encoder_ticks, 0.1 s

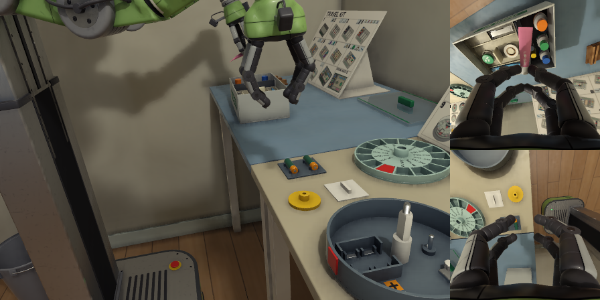R joints 22 -28 88 53 120 148 -78, 434 -338 995, 0 0 -100, -100 7 0, 30, tips 19 -23 147, 18 23 147, -18 23 146, -18 -23 147. L joints 12 -28 82 60 54 -122 -80, 519 244 996, 29 -14 -95, 39 92 -1, 8, tips 19 11 146, 18 -13 146, -18 -6 145, -18 4 145. Torso joints 778. Base. Camera 280 -860 1147, 10 91 -41, 98 -15 -11
2296,1727,3049,2654,3410,3736,1161,30,19,-23,147,18,23,147,-18,23,146,-18,-23,147,2190,1732,2976,2731,2658,659,1141,8,19,11,146,18,-13,146,-18,-6,145,-18,4,145,778,0,0,2048

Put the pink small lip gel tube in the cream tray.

2298,1721,3052,2657,3410,3737,1158,31,19,-23,147,18,23,147,-18,24,146,-18,-24,147,2190,1759,2942,2732,2689,684,1045,0,19,-3,139,18,8,135,-18,13,135,-18,-16,134,778,0,0,2048
